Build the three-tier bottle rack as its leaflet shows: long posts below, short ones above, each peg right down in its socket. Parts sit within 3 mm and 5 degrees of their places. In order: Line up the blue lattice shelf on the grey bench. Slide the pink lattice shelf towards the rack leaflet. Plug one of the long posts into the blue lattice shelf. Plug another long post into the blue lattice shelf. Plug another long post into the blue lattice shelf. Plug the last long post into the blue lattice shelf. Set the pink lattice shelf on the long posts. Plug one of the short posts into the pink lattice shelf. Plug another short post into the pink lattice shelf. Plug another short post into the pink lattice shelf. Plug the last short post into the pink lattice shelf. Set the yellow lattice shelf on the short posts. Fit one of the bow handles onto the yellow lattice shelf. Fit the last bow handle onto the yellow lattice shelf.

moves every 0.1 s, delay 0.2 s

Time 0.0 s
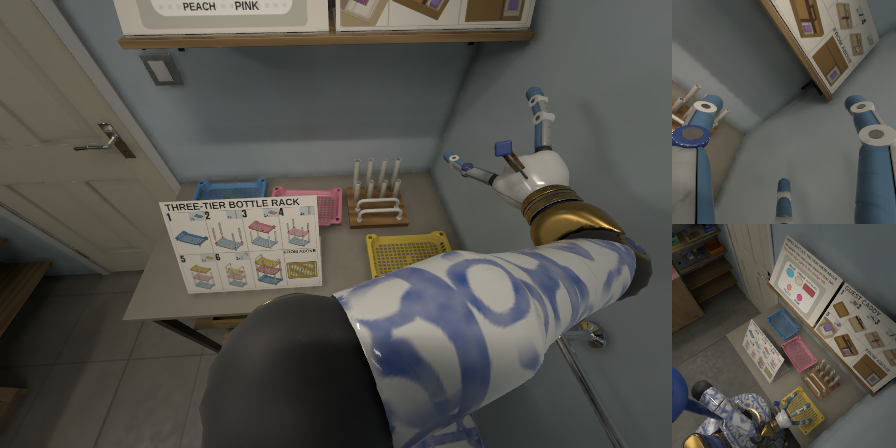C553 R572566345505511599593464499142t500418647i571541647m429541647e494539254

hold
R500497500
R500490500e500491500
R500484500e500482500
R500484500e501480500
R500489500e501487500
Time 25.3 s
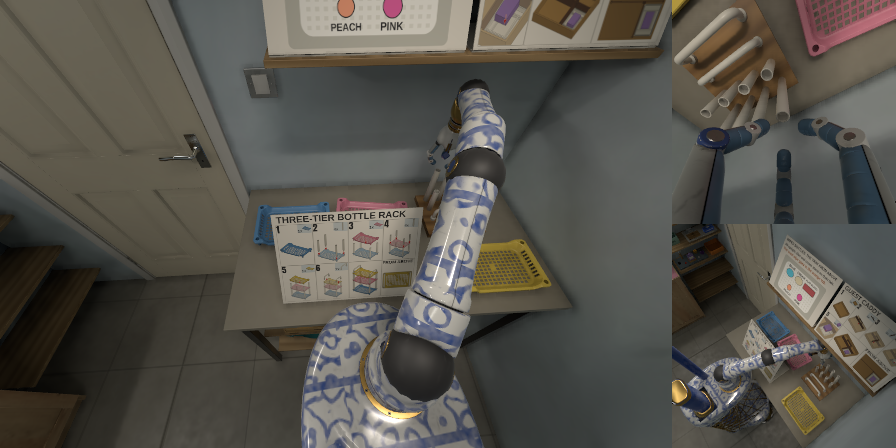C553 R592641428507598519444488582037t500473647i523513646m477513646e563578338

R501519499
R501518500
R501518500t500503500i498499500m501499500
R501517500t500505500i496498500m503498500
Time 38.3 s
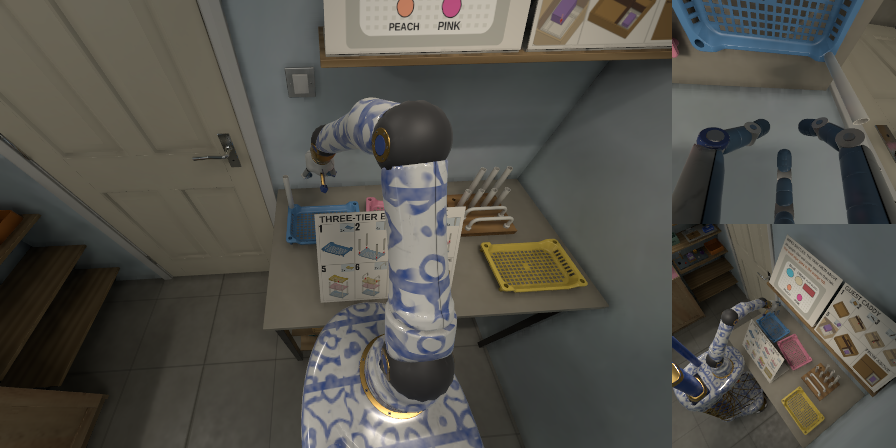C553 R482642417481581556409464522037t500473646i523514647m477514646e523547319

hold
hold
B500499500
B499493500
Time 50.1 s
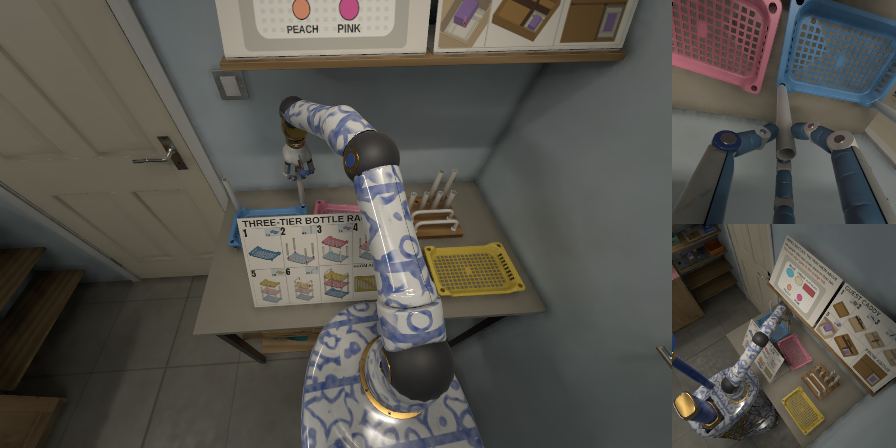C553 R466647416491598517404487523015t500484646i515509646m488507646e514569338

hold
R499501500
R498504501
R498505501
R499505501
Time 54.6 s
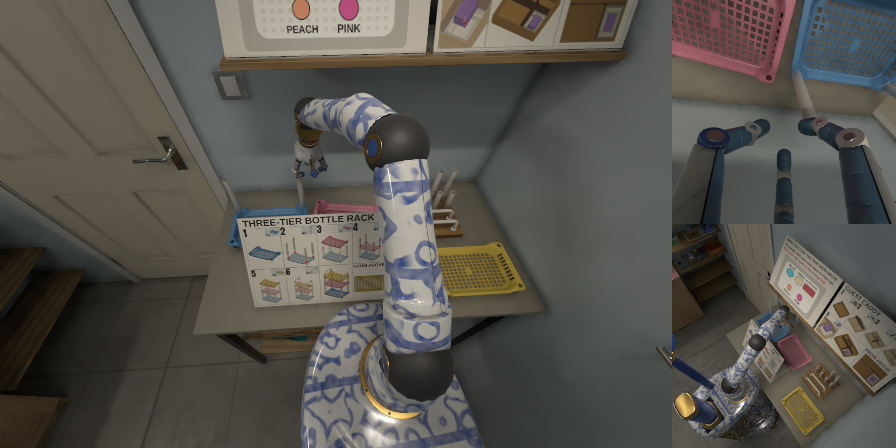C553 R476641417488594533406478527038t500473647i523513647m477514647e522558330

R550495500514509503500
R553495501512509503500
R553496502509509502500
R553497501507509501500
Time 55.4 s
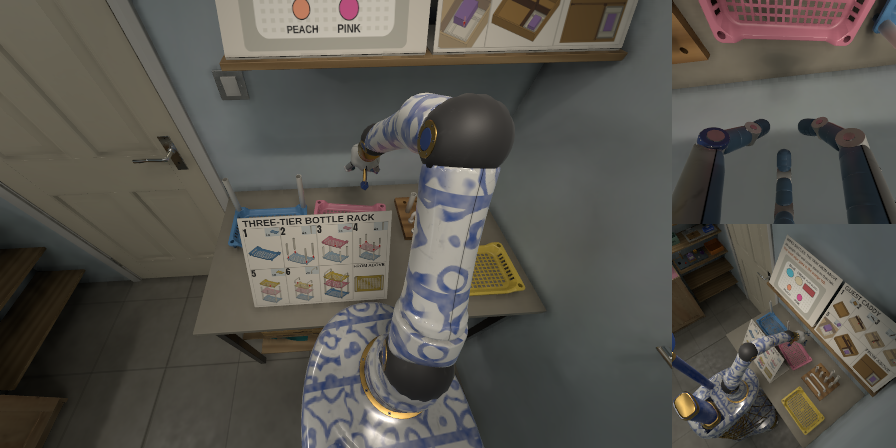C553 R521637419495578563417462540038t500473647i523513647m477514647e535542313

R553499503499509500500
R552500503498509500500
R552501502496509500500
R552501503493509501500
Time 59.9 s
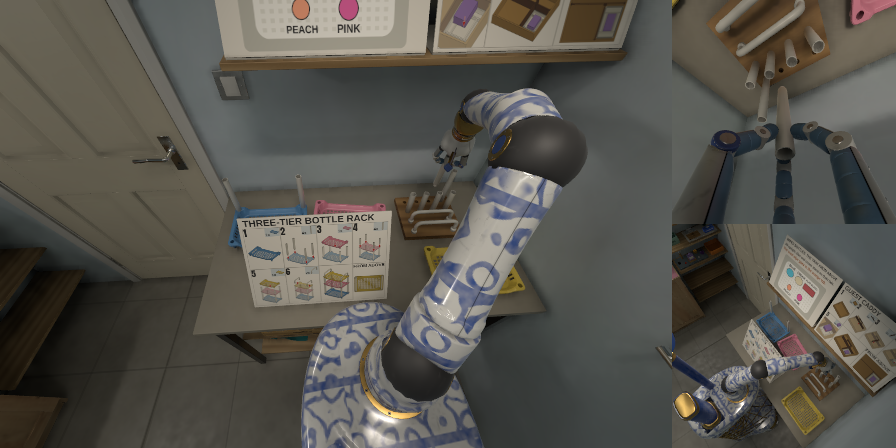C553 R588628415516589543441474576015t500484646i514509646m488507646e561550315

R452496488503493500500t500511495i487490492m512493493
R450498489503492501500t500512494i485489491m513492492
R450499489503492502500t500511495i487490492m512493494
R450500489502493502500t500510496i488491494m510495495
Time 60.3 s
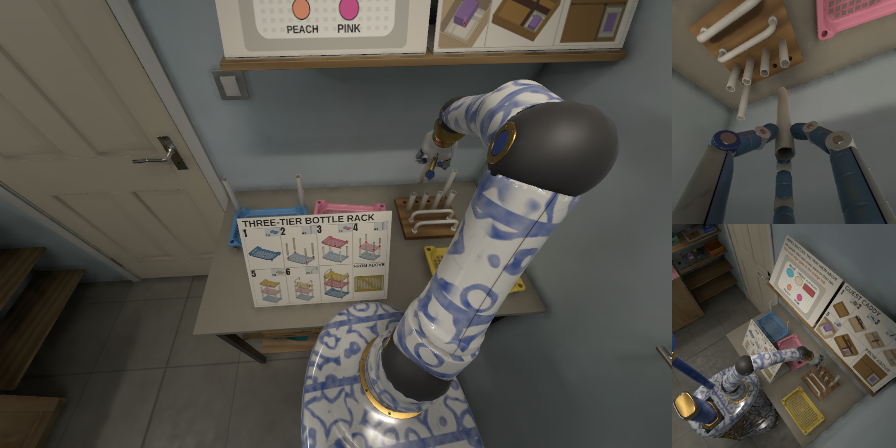C553 R569623408513584553435468568015t500484646i514508646m488507646e550539301

R450500490502493501500t500511495i487491492m512494494
R450500490502492501500t500512494i486490491m513493493
R450501489502492502500i485489491
R450501489501492502500t500513494i484489491m514492492
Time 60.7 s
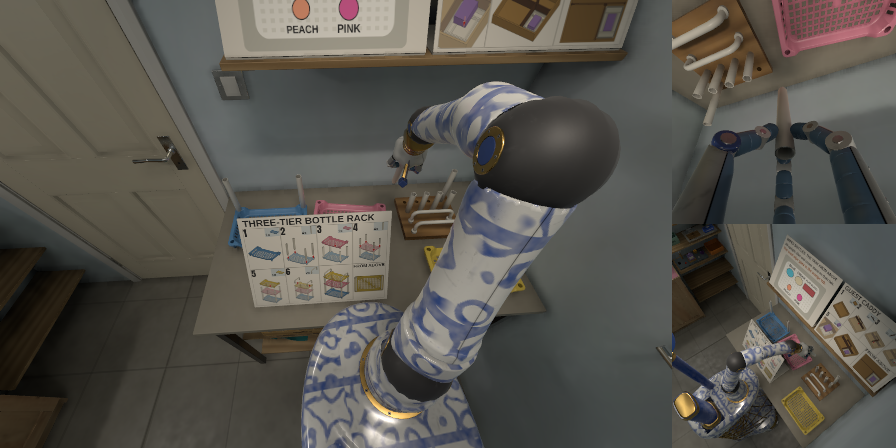C553 R547623403506582557428464559015t500484646i514508646m488507646e543535295

R451501490500491501500
R450502490500491502500i484489490
R451503490501491502500
R451503490500491502500
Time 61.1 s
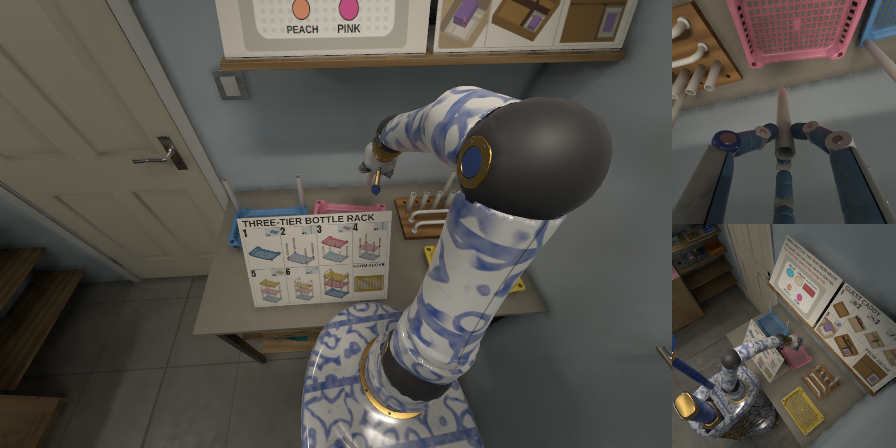C553 R524623399497581559422461549014t500484646i514508647m488507646e537533291

R450503491500491502500
R451504491500491502500
R450504490499491502500
R450503490499491502500
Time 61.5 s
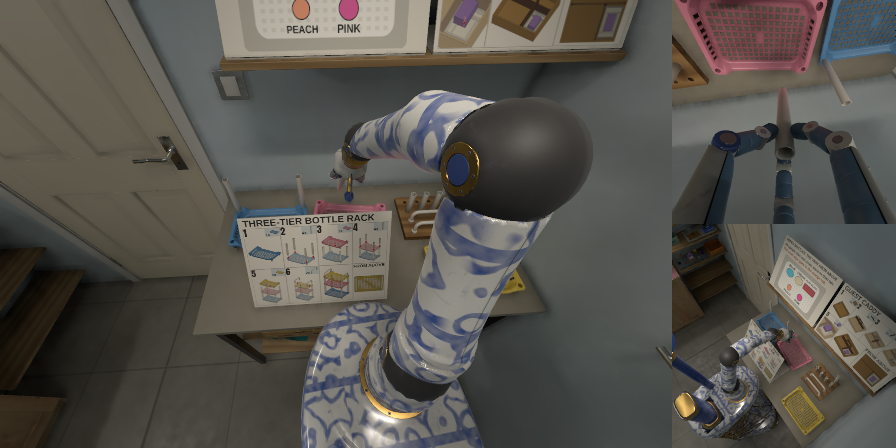C553 R502625394487580558417459538014t500484646i514508646m488507646e533532290

R449503490500491502500
R449503490500491502500
R450504490498491501500
R451504491497492500500
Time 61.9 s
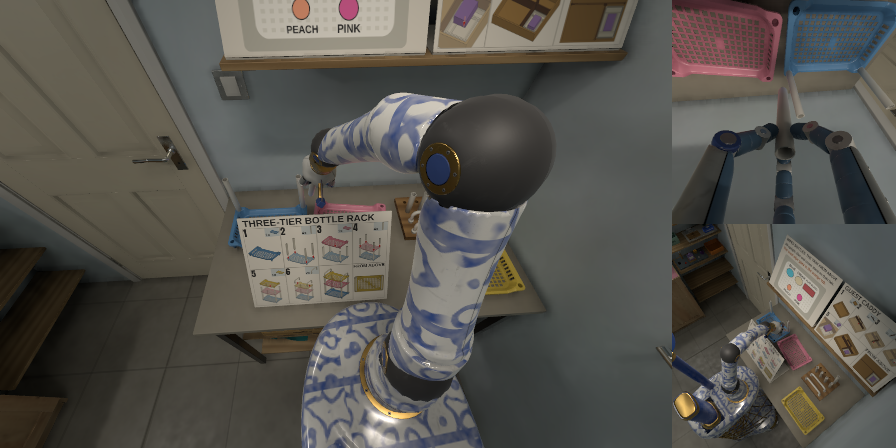C553 R479626389477580555414457527014t500484646i514508646m488507646e529533293

R450504491496492498500
R450504491496492497500
R449505491494493496500
R450506491493494495500
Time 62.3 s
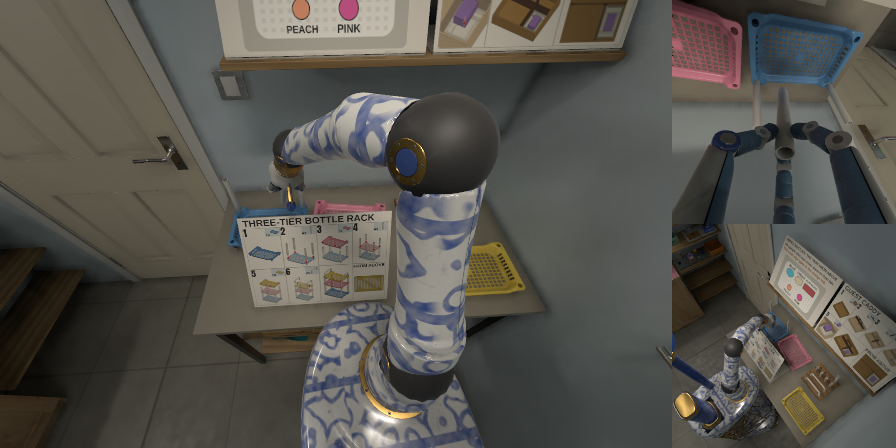C553 R457628385473584548410460518014t500484646i514508646m488507646e523536300

R449506490492494494500
R449506491492494493500e471527529
R449506492491494493500e465533529
R450506492490494492500
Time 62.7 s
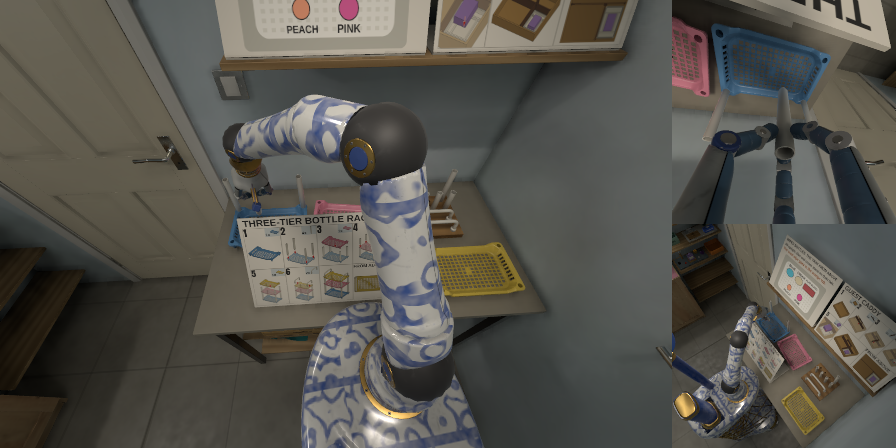C553 R434631380477591535405470514014t500484646i514508646m488507646e512544311

R449506491491495492500
R452508492491495492500
R465515494494496494500t501513493i484488490m513492493
R479522496497498497500
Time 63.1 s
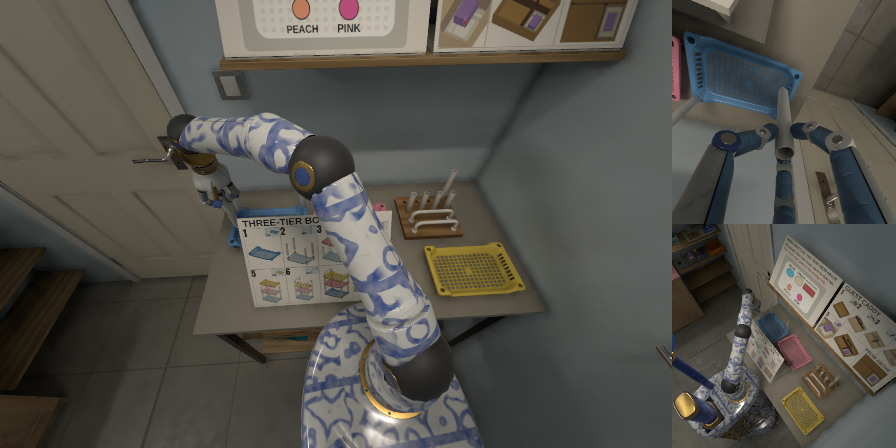C553 R412635376487597519402485509014t500484646i514508646m488507646e494561322

R491522499499499499500
R497520501
R499512501
hold
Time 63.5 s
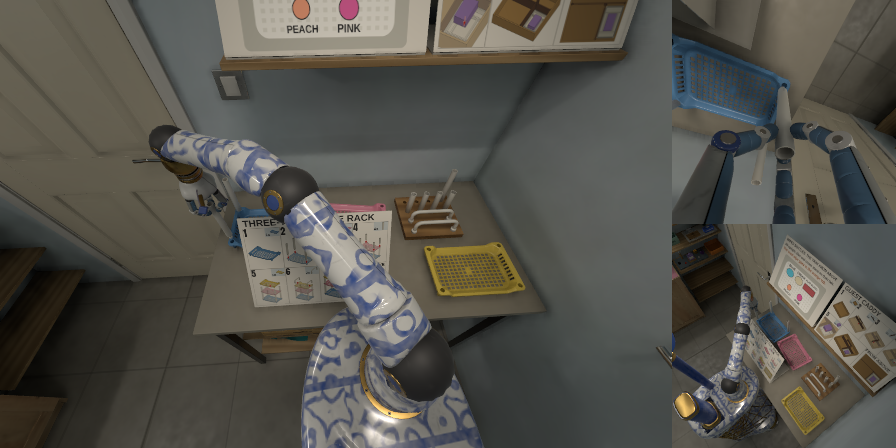C553 R404644374492599514401491506014t500484646i514508646m488507646e480576324

R501499500
hold
hold
R500500500
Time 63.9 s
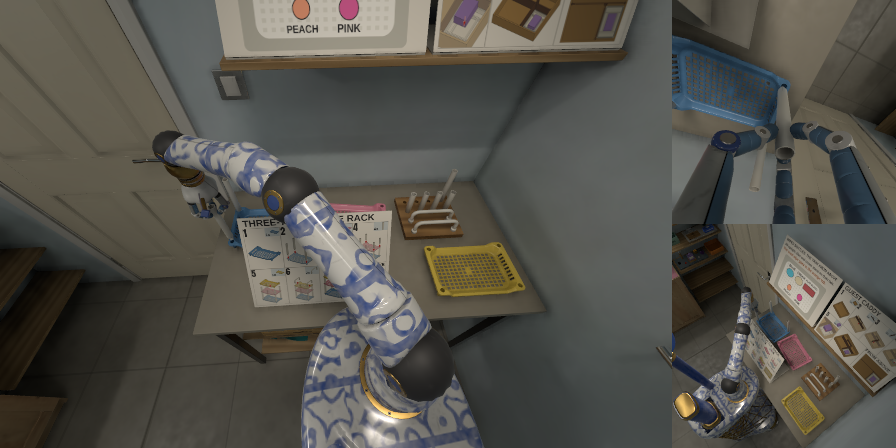C553 R404646374491599514401490506014t500484646i514508646m488507646e480577324

R499502499
R498503498
R498504498
R499505499
R500505500
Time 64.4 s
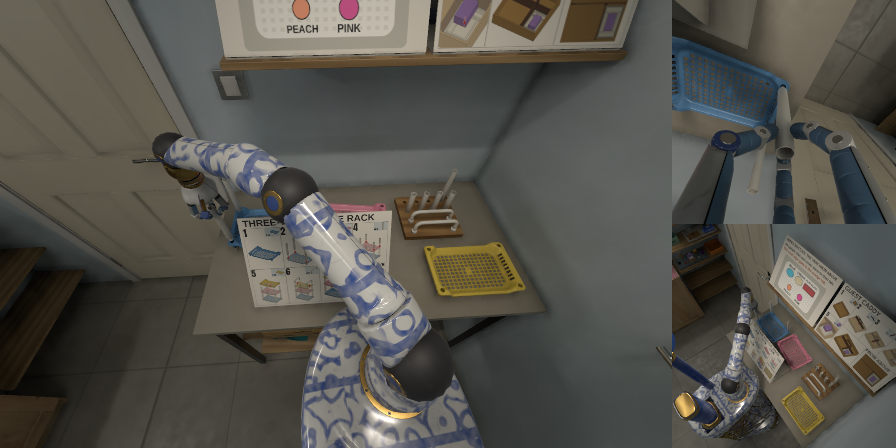C553 R404647374491599514401490506014t500484646i514508646m488507646e480577324

R500505501
R500505500
R500505500
R500505500
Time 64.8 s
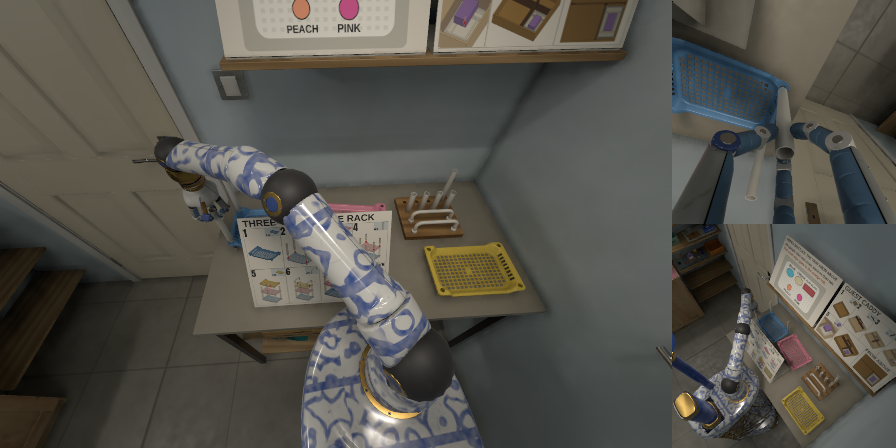C553 R404650374491599514401490506014t500484646i514508646m488507646e480578324

R500505500
R500505500
R501505500
R500506500t501513493m512492493
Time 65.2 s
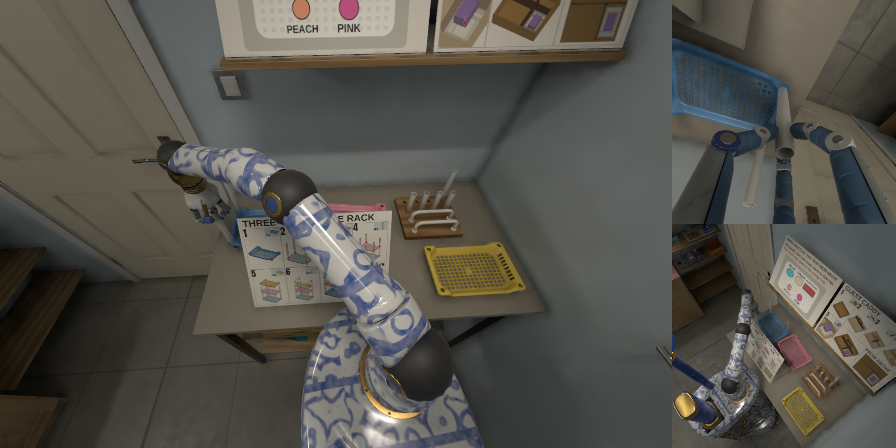C553 R403652374491599514401490506014t500484646i514508646m488507646e480579325

R500505500
R500499500
hold
R500500500
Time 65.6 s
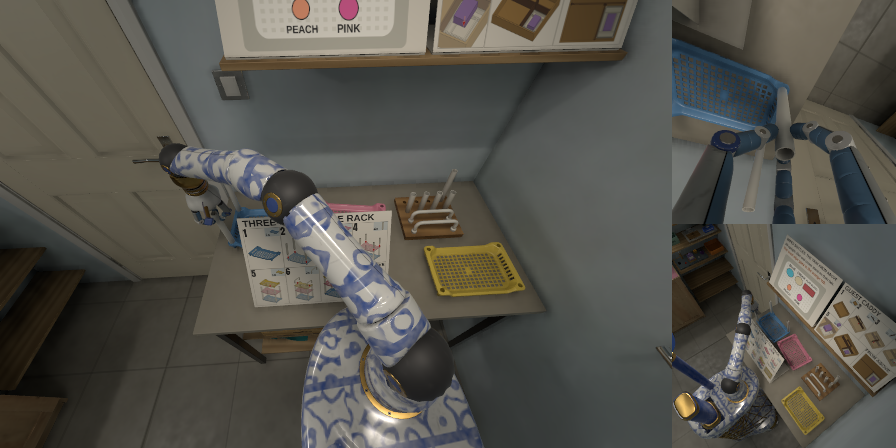C553 R403654374491599514401490506014t500484646i514508646m488507646e479579325

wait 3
Rt501511495i487491492m509494495
Rt500504498i495496497m504498498
Rt500499500i501500500m499500500
Rt500499500i501500500m499501500
Rt500499500i501501500m499501500
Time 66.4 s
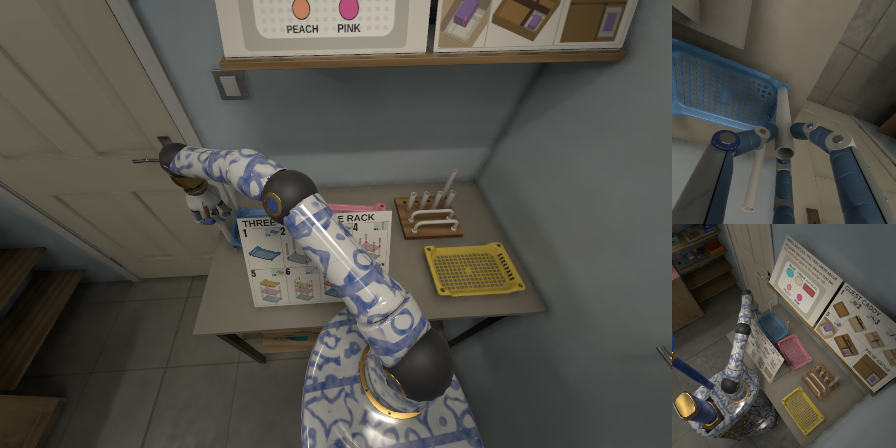C553 R404653374491599514401490506016t500483646i515508646m487507646e480579325

Rt500498500i502501500m498501500
Rt500495500i504502500m495503500
Rt500491500i507504500m491505500
Rt500493500m492505500
R500499500
hold
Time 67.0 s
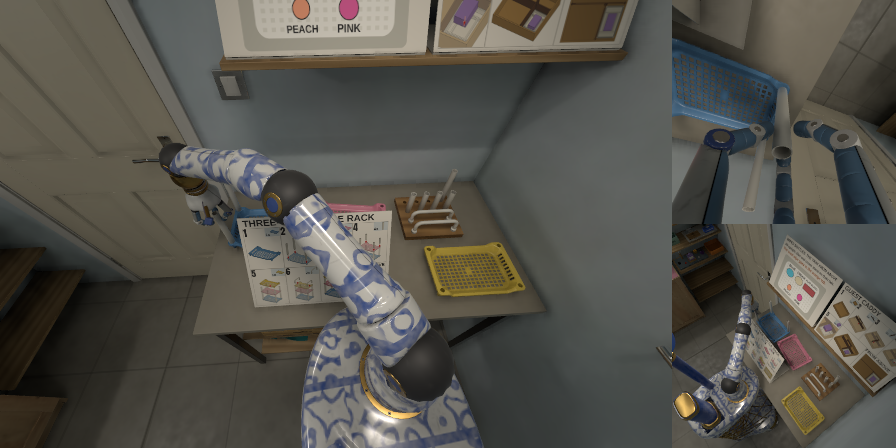C553 R404653374491599514401490506028t500477646i520511647m482510646e480579325

hold
hold
R500498500
R500496500
R500490499
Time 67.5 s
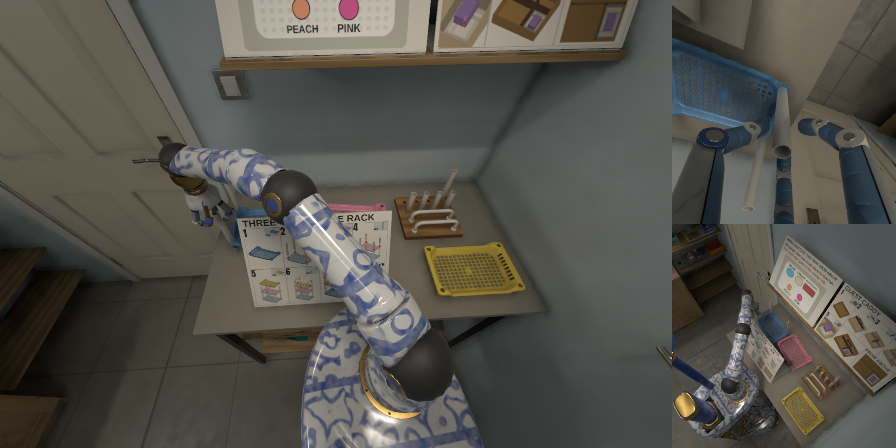C553 R403653374491599514401490506038t500473646i523513647m477513646e480579325

R501483500500501500500
R507476501501502502500
R513471503503504505500
R521476504505507509500
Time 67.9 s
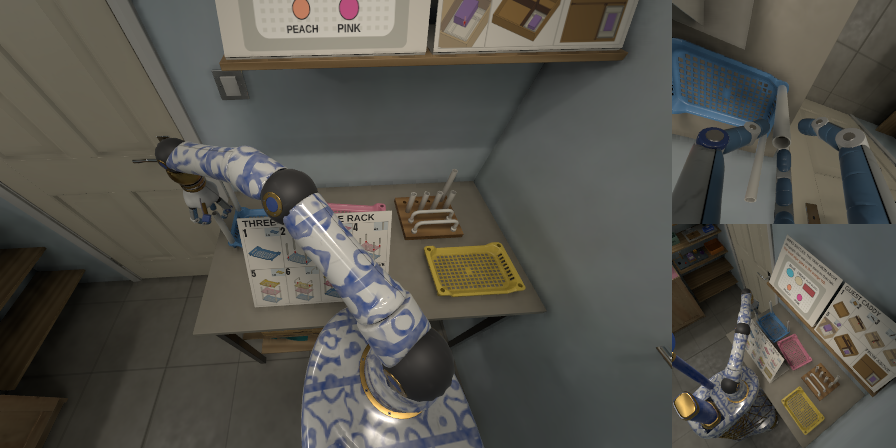C553 R404649374491599514401490507038t500473646i523513647m477513646e480578324

R526484505506509511500
R529488506506509512500
R528489506506509512500
R528489506506509512500
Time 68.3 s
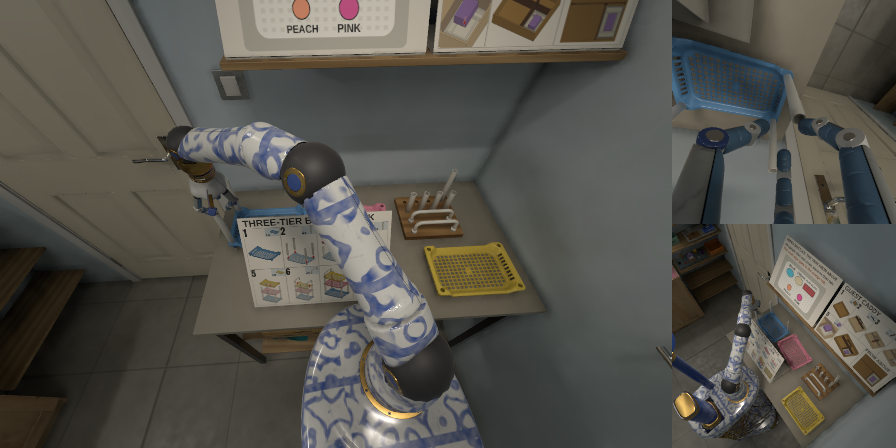C553 R411639376481596523404477515038t500473646i523513647m477513646e493561322

R529489506507510512500
R527490506506509512500
R524490505506508511500
R520492505505507508500
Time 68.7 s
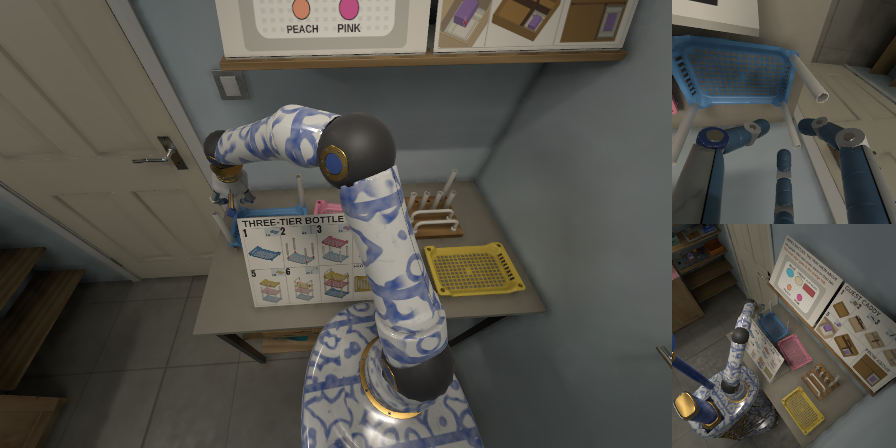C553 R423634379467588536413457525038t500473646i523513647m477513646e507547314

R514494503503505506500
R507497502
R503499501501501501500
hold
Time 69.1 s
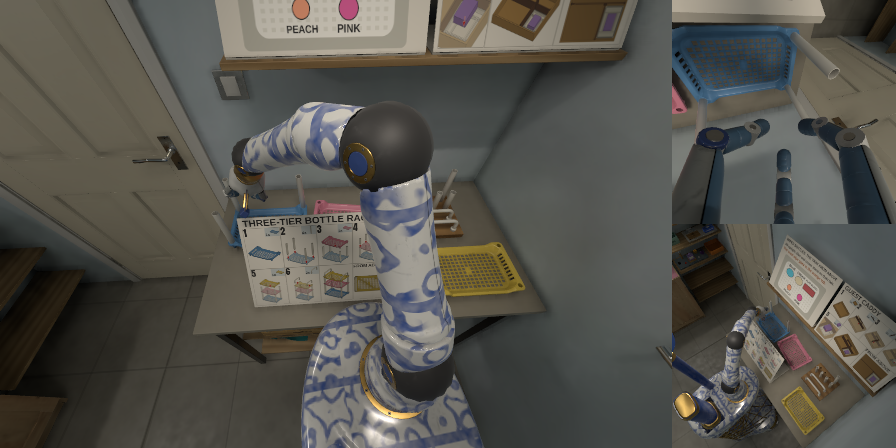C553 R432630381460580545423444530038t500473646i523513647m477513646e513541307

hold
hold
hold
B500497500
B499488500
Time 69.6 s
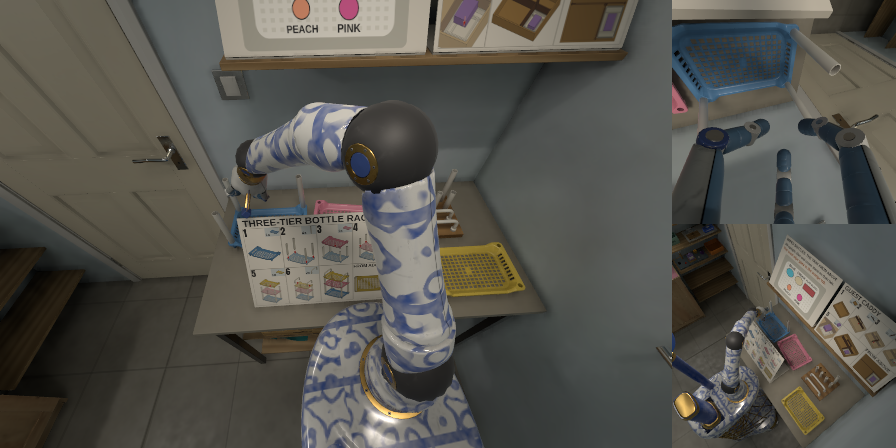C553 R432630381460579546424443530038t500473646i523513647m477513646e513541306

B498475500
B497465499
B497459499
B497461500
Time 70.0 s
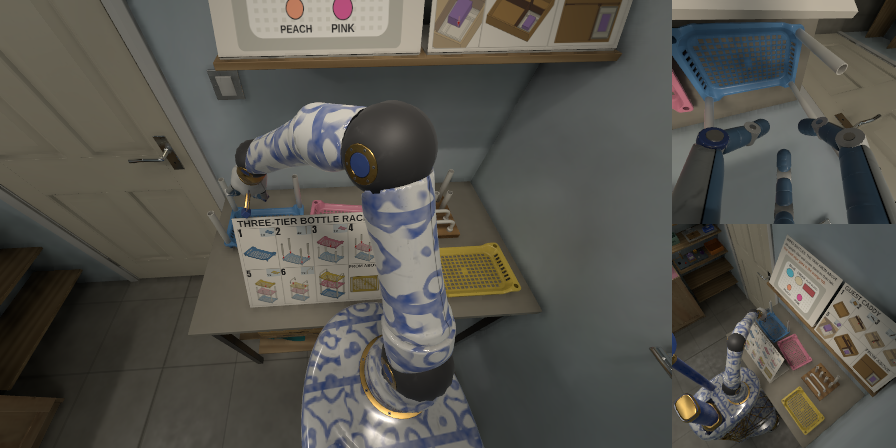C553 R433630382460579546423443530038t500473646i523513647m477513646e513541306

B498469500
B498481499
hold
hold
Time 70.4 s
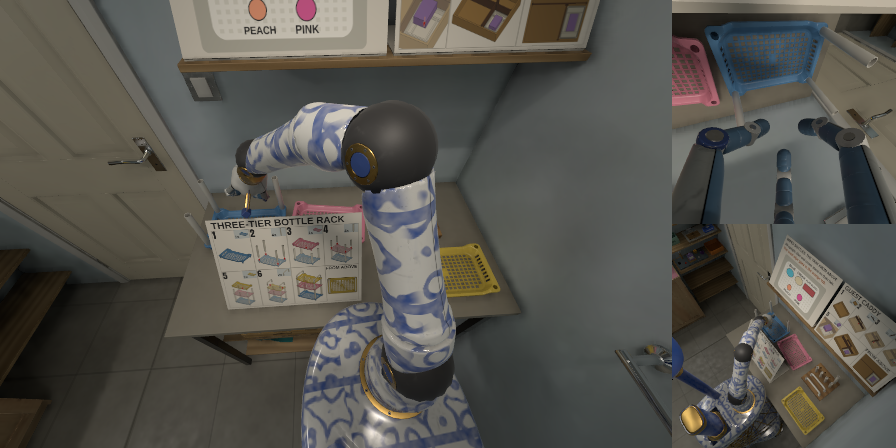C553 R432630382459579546424443530038t500473646i523513647m477513646e512541306

hold
hold
hold
hold
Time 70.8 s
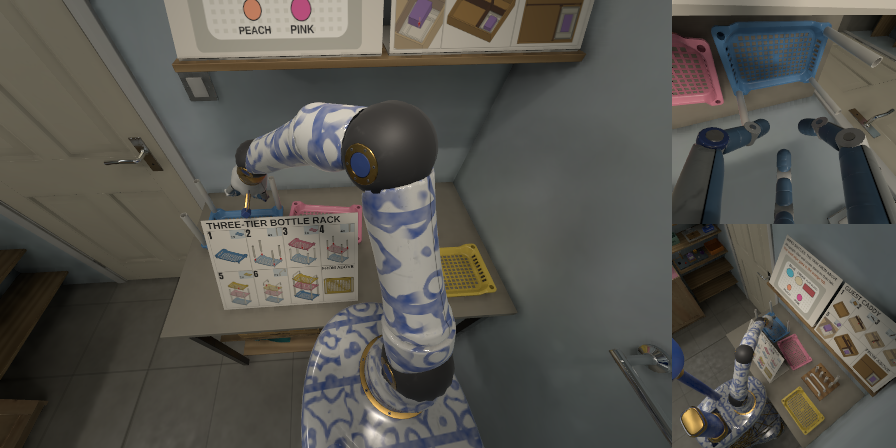C553 R432630381460579546423443530038t500473646i523513647m477513646e513541306

R511499503500502500500
R524499506500505500500
R536498509500507500500
R544498511499509500500
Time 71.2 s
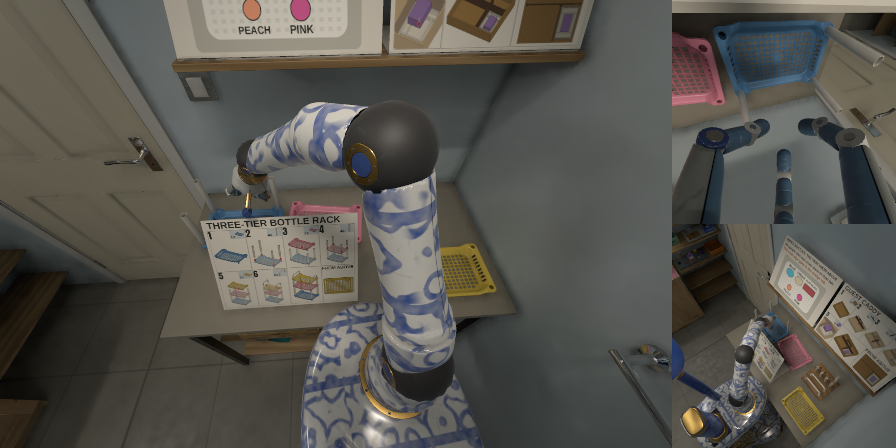C553 R435630382460579547424443531038t500473646i523513647m477513646e514540305

R549498512499510500500
R551498513499510499500
R550498513500510499500
R551499514500511499500
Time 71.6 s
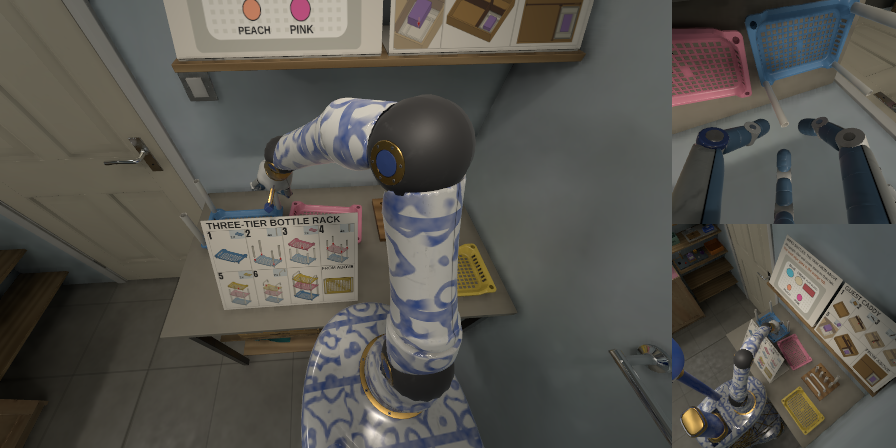C553 R453629387466579551429443541038t500473646i523513647m477513646e520537301

R551500513499511499500
R550501513499511500500
R551502513500511500500
R551502513501511499500
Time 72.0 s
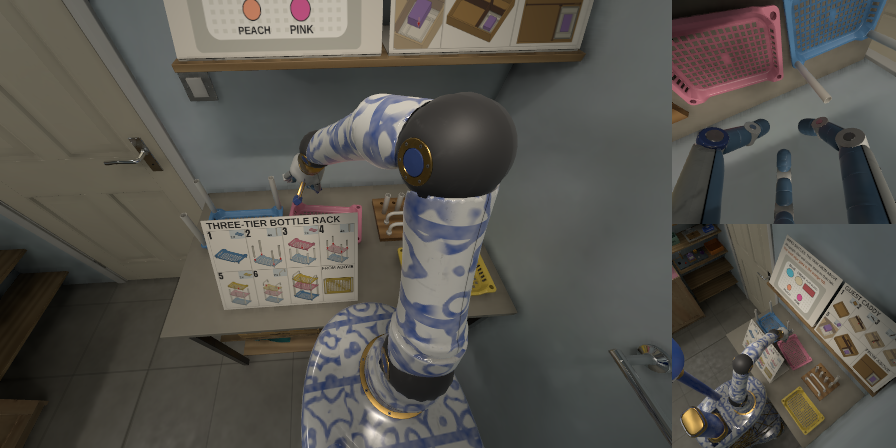C553 R476628393475580555436444552038t500473646i523513647m477513646e526535298

R551503513500511499500
R551503514500511500500
R551503514500512500500
R550503513500512500500
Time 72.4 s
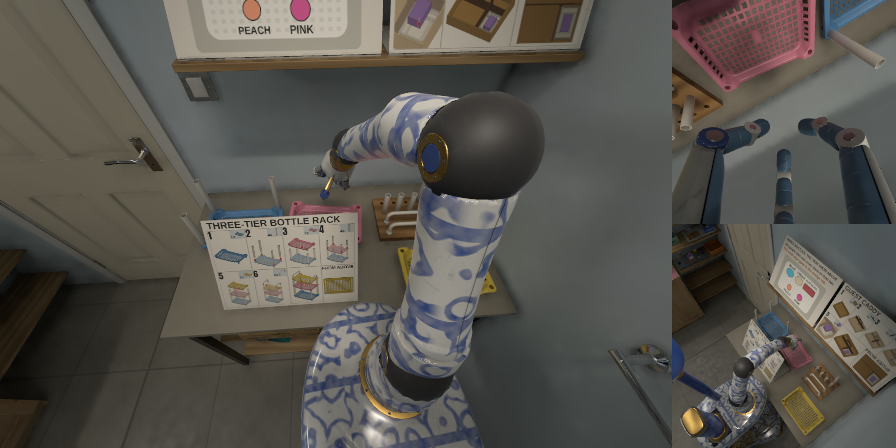C553 R498630399485580559445444562038t500473646i523513647m477513646e531535297

R550504513500511500500
R551504514499511500500
R551504514498511500500
R550505513497510500500
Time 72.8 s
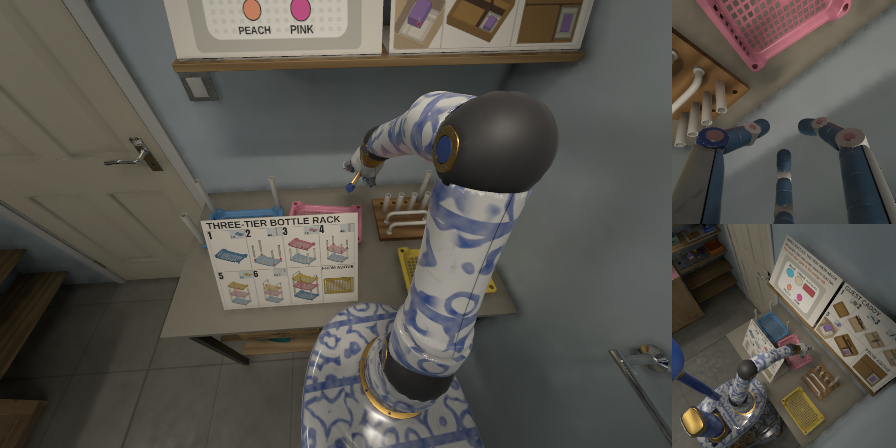C553 R521631405494580560457444570038t500473646i523513647m477513646e535536300

R550505514495510500500
R550506514493510501500e522513519
R550507515491510501500
R551508515490509501500
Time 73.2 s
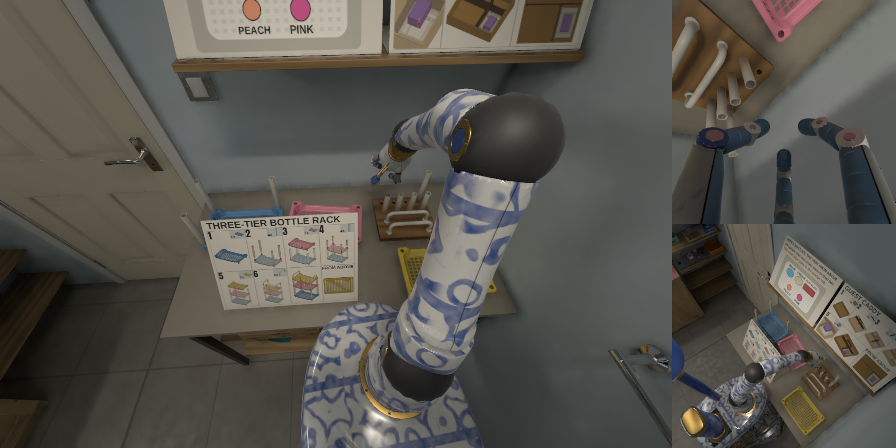C553 R544634412503583556469448579038t500473646i523513647m477513646e542539306

R550509515489509502500
R549509515489509502500
R545511517488508502500
R538514519487507503500
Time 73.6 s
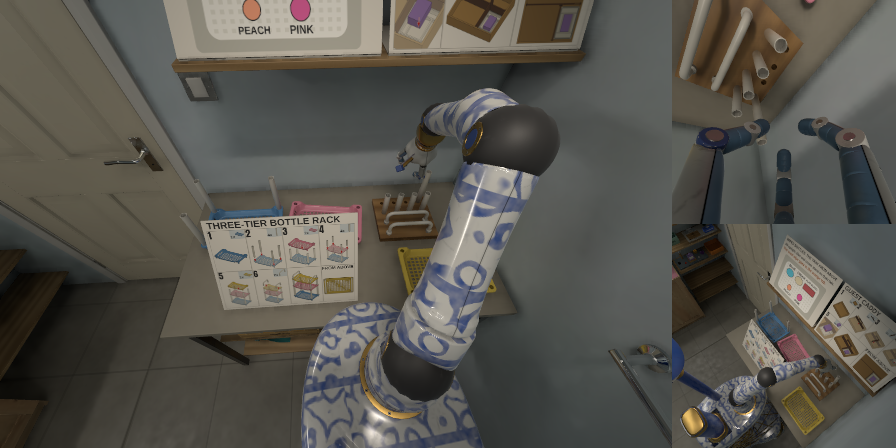C553 R566638418508591542482460590038t500473646i523514647m477513646e552548317

R524515518489504502500
R511513515492501502500
R502507508
hold
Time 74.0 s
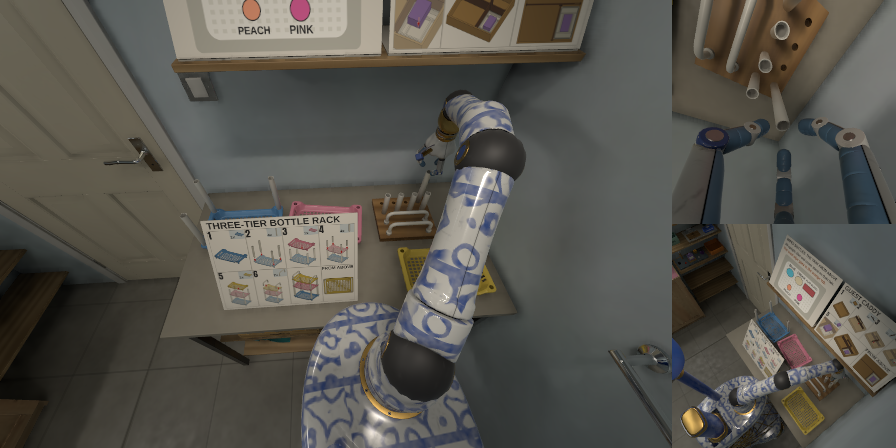C553 R582644424507597523492478597038t500473646i523514647m477513646e560566332

hold
hold
R500506500
R501513500
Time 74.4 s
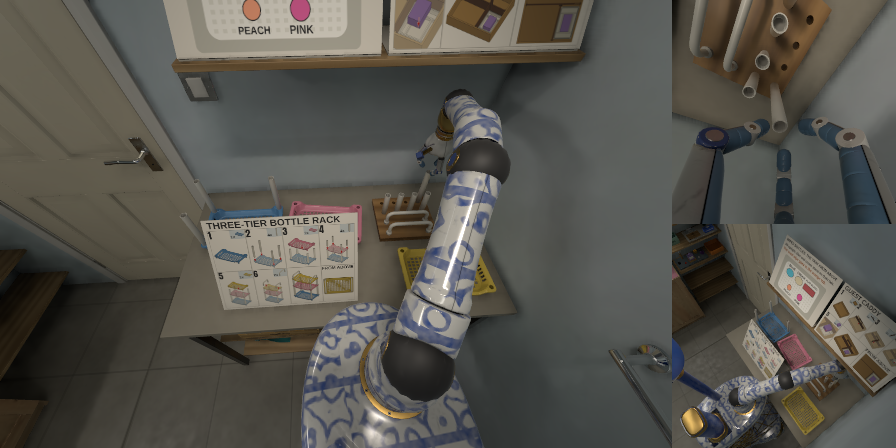C553 R583646426506598520492481598038t500473646i523514647m477513646e560572335

R501516500
R500517499t500502500i497498500m502499500
R500517499t500504500i495497500m504498500
R500514499t500504500
